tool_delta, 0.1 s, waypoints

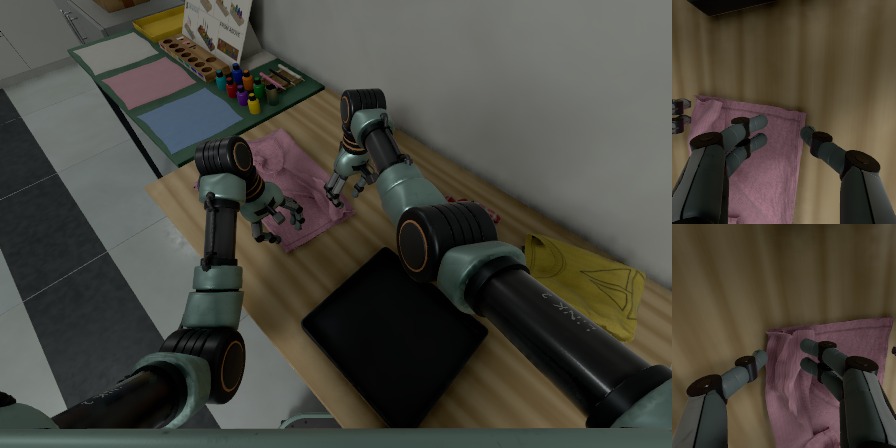R 27 593 506, -10 99 -7, -82 -12 -56, 35, tips 0 -27 145, 12 25 147, -12 26 146. L -114 593 406, 31 95 4, -74 26 -62, 36, tips 0 27 146, 12 -26 147, -12 -26 147. Base. Head 0 54. Camera 1457, 0 81 58, 100 0 0

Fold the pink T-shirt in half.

R499497524499501501501t500500500i500500500m500499500 L496506523496501500500t500499500i500501500m500501500 B500500500 E500496
